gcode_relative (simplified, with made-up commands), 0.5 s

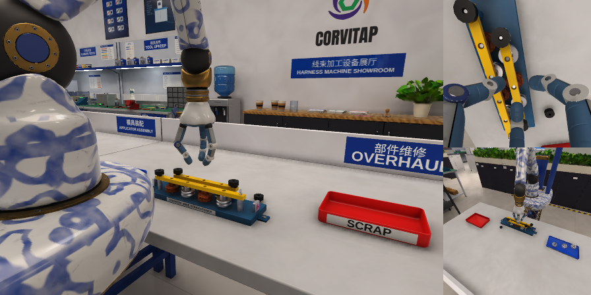R 450 36 929, 1 -1 -100, 76 -65 1, 35, tips 0 -25 146, 23 12 147, -22 13 147. Base. Camera -94 -361 1111, 84 50 -22, 52 -86 0

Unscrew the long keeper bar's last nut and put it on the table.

G91 G1 X-28.5 Y70.6 Z-3.3 A0.3 B0.0 C-58.2 S35.0
